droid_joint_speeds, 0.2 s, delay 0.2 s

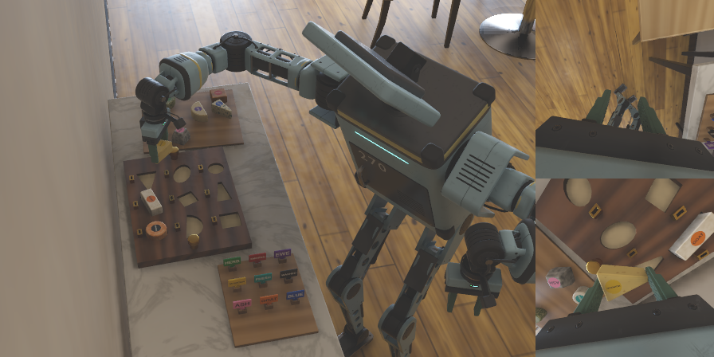R joints 113 83 -89 88 -90 90 -116, 433 -585 102, 0 0 -100, 86 51 0, 70. L joints -28 92 68 132 101 -101 -98, 328 392 182, 0 0 -100, 59 -81 0, 48. Torso joints 428. Base. Camera 1306 750 1441, -52 -52 -68, -72 70 1

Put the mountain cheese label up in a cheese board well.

[-0.18, -0.29, 0.04, -0.33, -0.03, -0.13, -0.74, 0.45, 0.00, 0.00, 0.00, 0.00, 0.00, 0.00, 0.01, 0.56, 0.000, 0.000, 0.000, 0.00]
